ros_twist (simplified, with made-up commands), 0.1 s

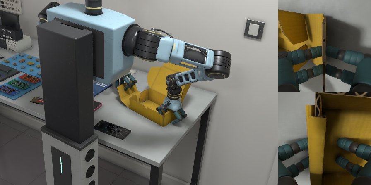R 350 -208 -3, 1 2 -100, 7 100 2, 37, tips 19 -27 111, 19 27 111, -19 27 111, -19 -27 111. L 390 69 42, -7 -48 -87, 13 86 -49, 0, tips 19 6 108, 19 -7 108, -19 -6 108, -19 7 108. Base. Camera -972 -872 986, 73 47 -50, 56 -83 5

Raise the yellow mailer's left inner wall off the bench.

right_twist: {linear: {x: 0.000, y: 0.000, z: 0.000}, angular: {x: 0.00, y: 0.00, z: 0.00}}
right_gripper: {position: 0.046}
right_thumb: {thumb_x: 0.000, thumb_y: 0.000, thumb_z: 0.000}
right_index: {index_x: 0.000, index_y: 0.000, index_z: 0.000}
right_middle: {middle_x: 0.000, middle_y: 0.000, middle_z: 0.000}
right_ring: {ring_x: 0.000, ring_y: 0.000, ring_z: 0.000}
left_twist: {linear: {x: -0.019, y: -0.113, z: 0.077}, angular: {x: 0.87, y: -0.11, z: 0.08}}
left_gripper: {position: 0.000}
left_thumb: {thumb_x: 0.000, thumb_y: 0.000, thumb_z: 0.000}
left_index: {index_x: 0.000, index_y: 0.000, index_z: 0.000}
left_middle: {middle_x: 0.000, middle_y: 0.000, middle_z: 0.000}
left_ring: {ring_x: 0.000, ring_y: 0.000, ring_z: 0.000}
cmd_vel: {linear: {x: 0.000, y: 0.000}, angular: {z: 0.00}}
